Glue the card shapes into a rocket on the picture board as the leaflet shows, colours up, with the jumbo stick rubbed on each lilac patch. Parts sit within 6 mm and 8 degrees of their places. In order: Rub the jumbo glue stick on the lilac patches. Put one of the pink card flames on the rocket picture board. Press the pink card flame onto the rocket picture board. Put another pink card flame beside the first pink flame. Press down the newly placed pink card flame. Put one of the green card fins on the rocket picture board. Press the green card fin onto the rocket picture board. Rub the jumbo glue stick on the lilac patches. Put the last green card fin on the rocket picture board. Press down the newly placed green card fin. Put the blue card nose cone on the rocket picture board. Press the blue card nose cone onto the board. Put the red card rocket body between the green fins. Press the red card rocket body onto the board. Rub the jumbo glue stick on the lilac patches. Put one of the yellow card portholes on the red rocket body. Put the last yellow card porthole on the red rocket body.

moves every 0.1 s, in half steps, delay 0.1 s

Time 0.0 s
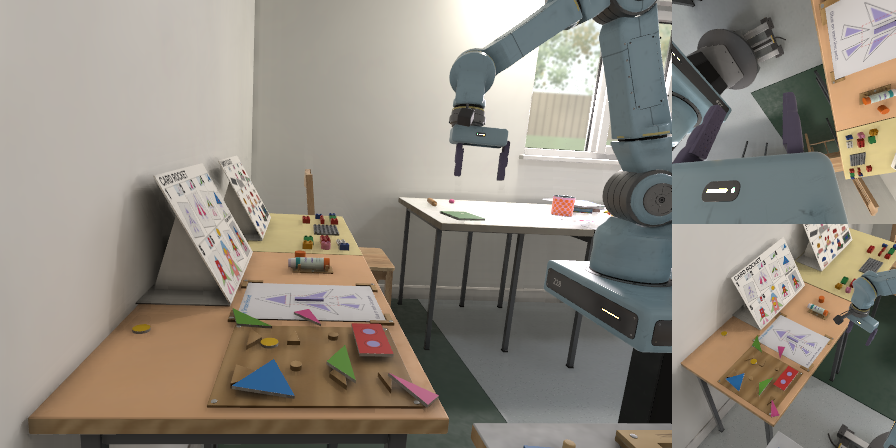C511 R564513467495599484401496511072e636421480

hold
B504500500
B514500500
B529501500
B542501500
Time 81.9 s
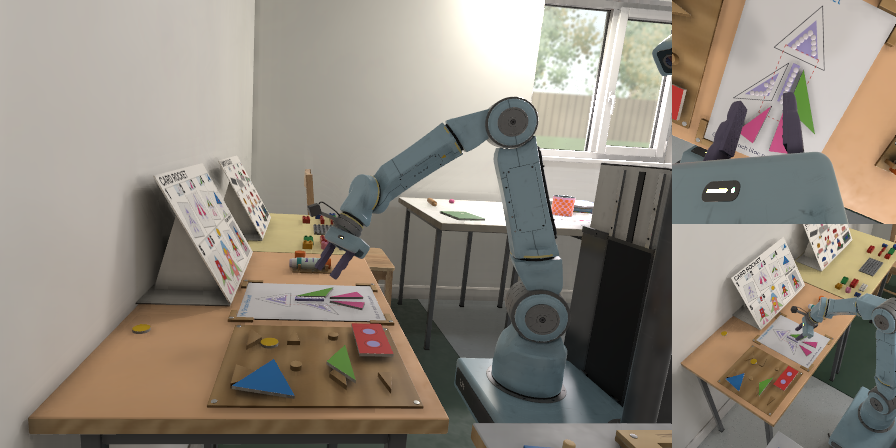C511 R496569475451580466435493576044e589485481

R513502372498456493500
R513502372495458496500
R510504372493458497500
R512506374491460498500
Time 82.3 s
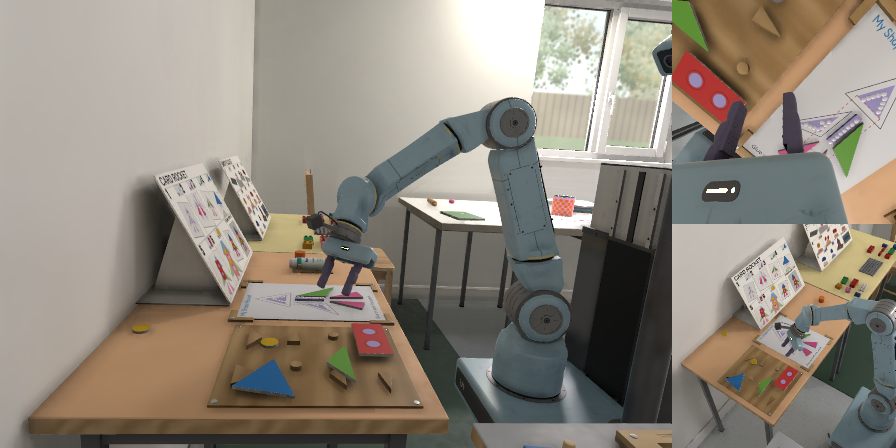C511 R499569447468582452414497551044e585486477

R513508375491462498500e456516488
R513510388492468501500
R508514407492476501500
R505514433494486501500
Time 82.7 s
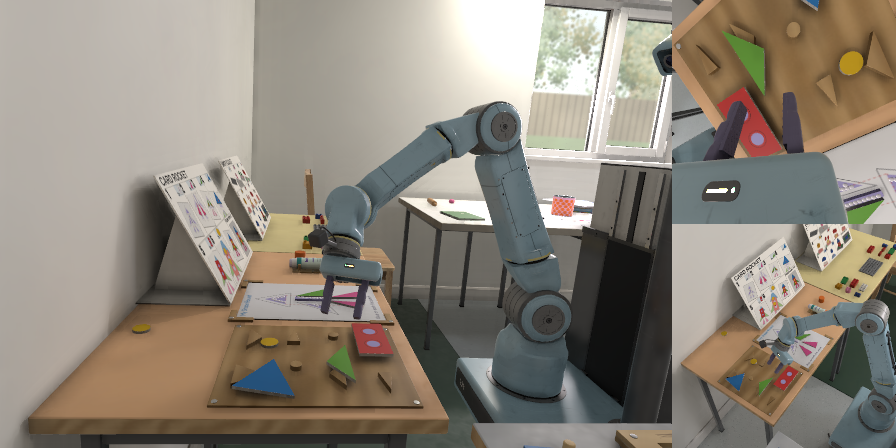C511 R501571420484579440403500526044e576489473

R504514460
R502508481499498502500
hold
hold
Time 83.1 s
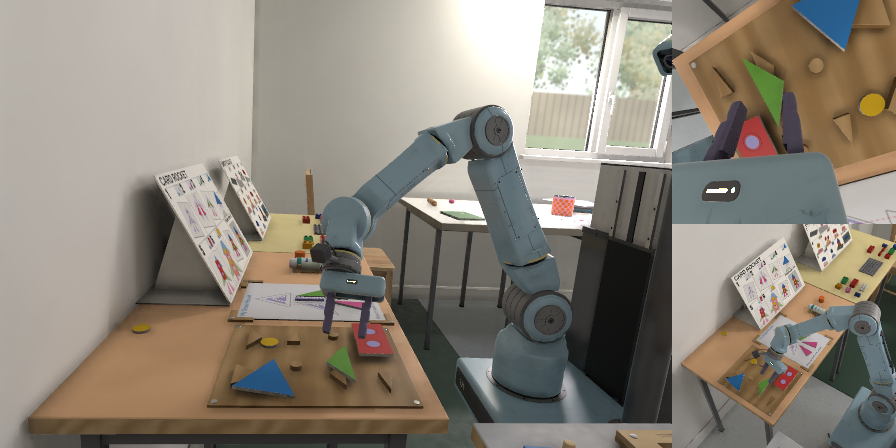C511 R503573410488577438402500519044e572491471

hold
hold
R502512501500500500490
R504524501
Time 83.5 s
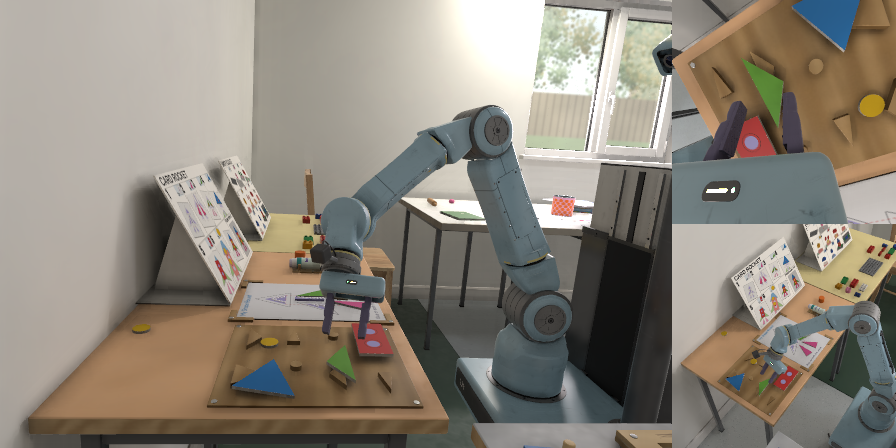C511 R502574410488577437402500519044e572491471

R507528501
R507526501498498499500
R503522500
R501520498
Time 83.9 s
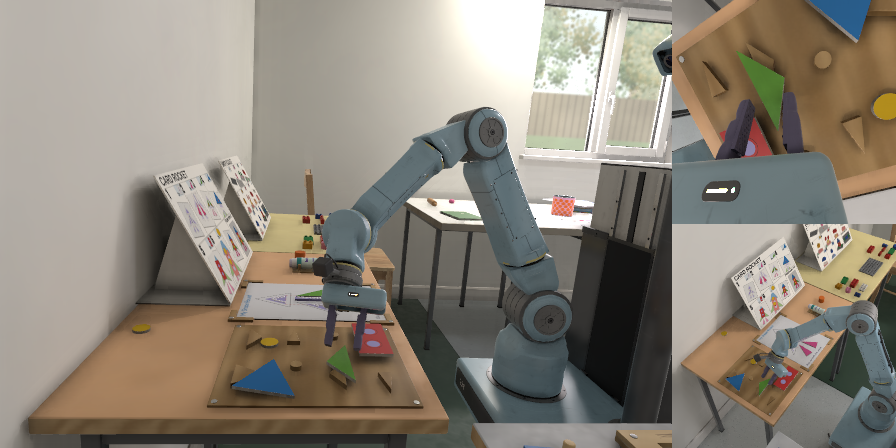C511 R504579410489577437402501518034e570493471

R503514500
R503508500
hold
hold
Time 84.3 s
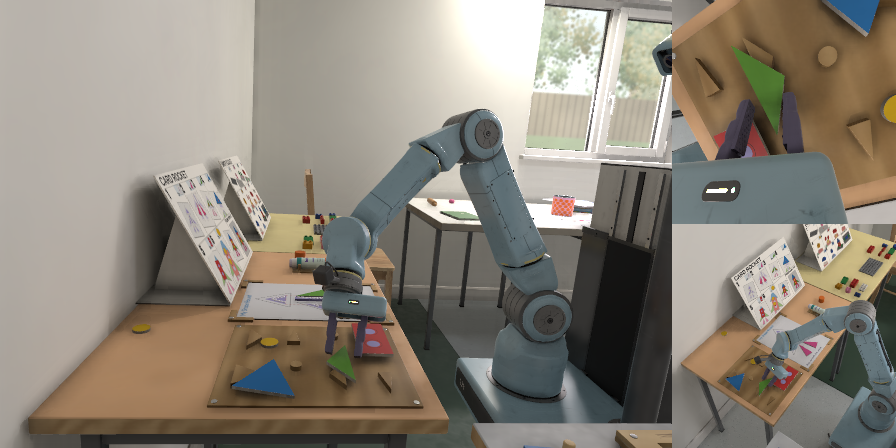C511 R504582410489577437402501518034e568493471

hold
R500500500499500502483
hold
hold
hold
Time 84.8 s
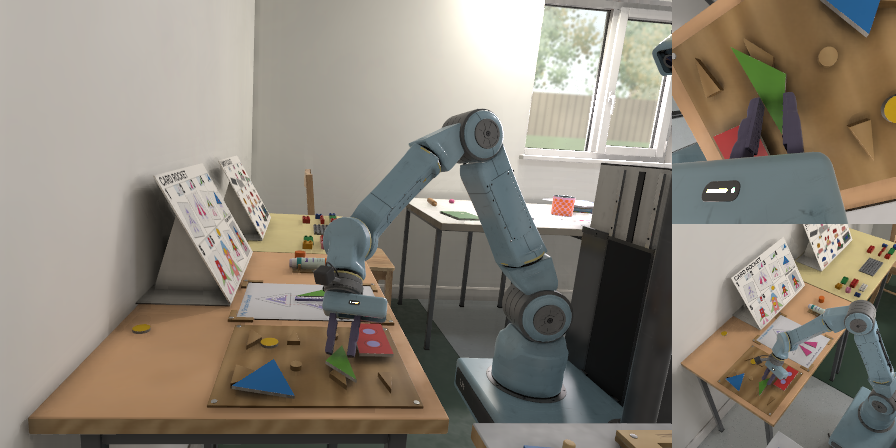C511 R504582410488576436402500518022e568493472

hold
R500500500500500500493
R500496500501500498504
R500488500
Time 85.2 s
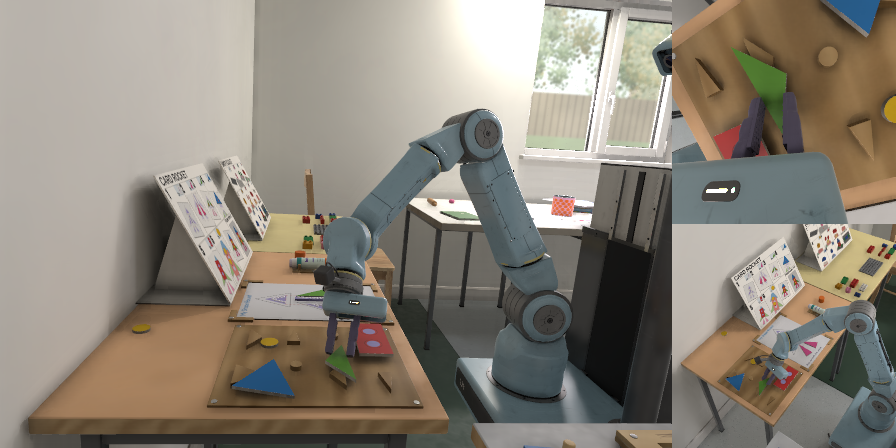C511 R504582410489576437402500518022e568493472

R502476501
R500462503
R500444510504494508500
R498428522511482524500
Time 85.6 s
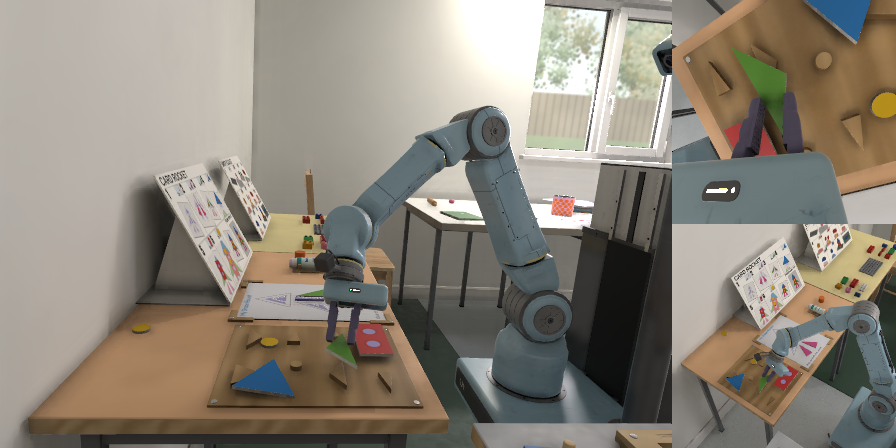C511 R504576411489577437402500517022e571492471

R498432532520466542500
R497452539531450553500
R495470542538442558500
R496480540541438558500
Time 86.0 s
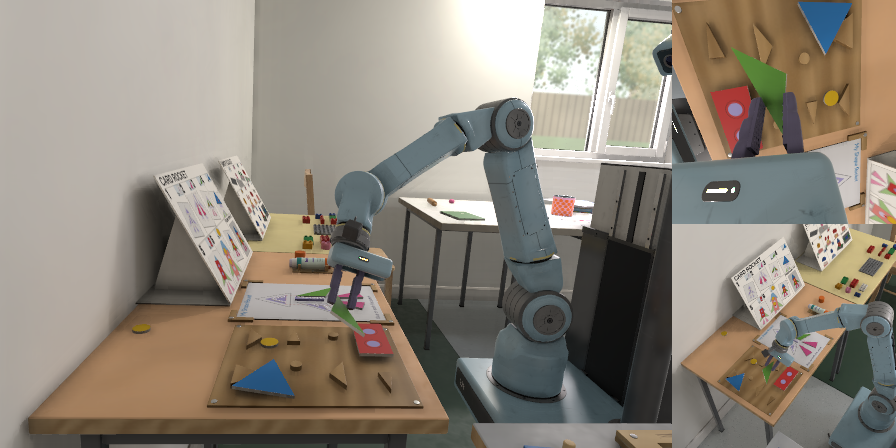C511 R503562419477583448410462479022e584486472

R499488540546434555500
R499494540548432552500
R499500540551432546500
R499502540554432541500
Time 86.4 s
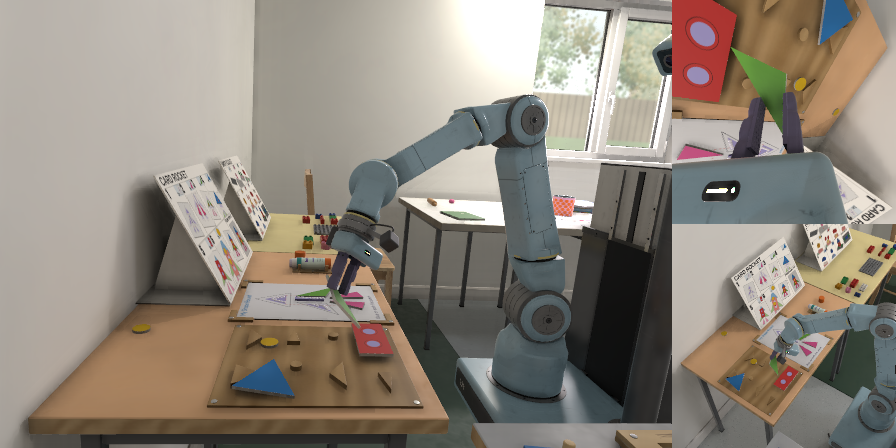C511 R503561427467586462446450432022e589485473

R497504539556430535500
R498506537559428532500
R500508538560428528500
R500508538562428522500
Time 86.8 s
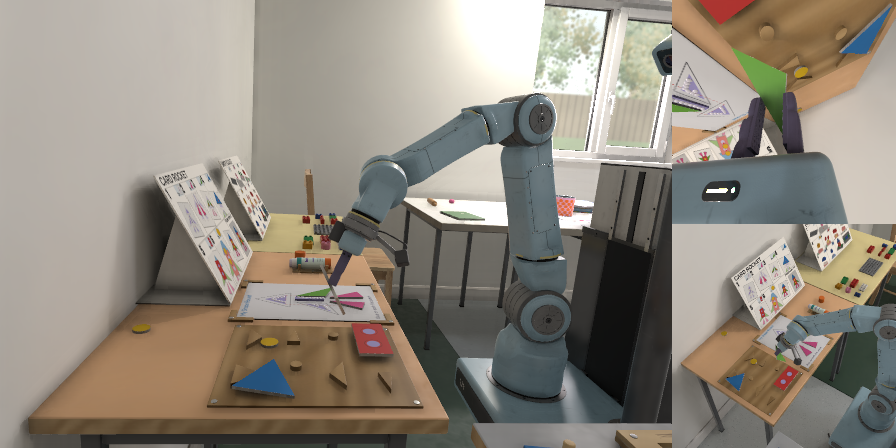C511 R503562435459589480502479402022e593484473

R500510538563428517500
R500512538564430513500
R500512538565430509500
R500514538564430503500
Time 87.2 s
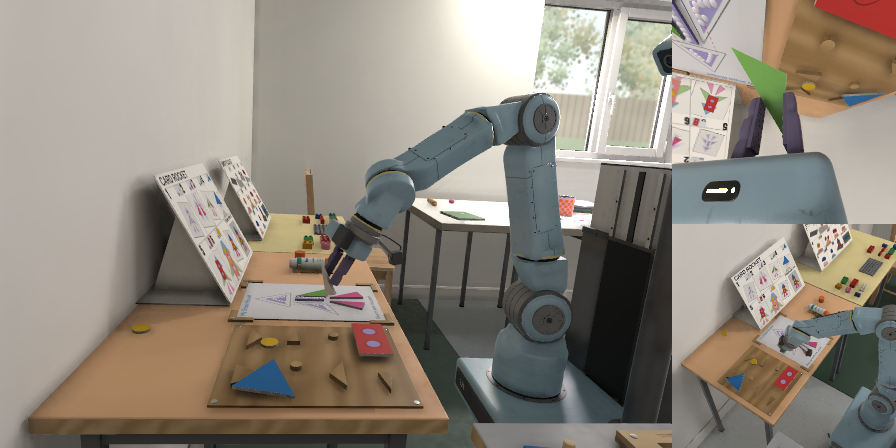C511 R503564444454589499553527420022e594484472

R502516540565430496500
R500516541566432491500
R500518541568432488500
R502520540567434484500
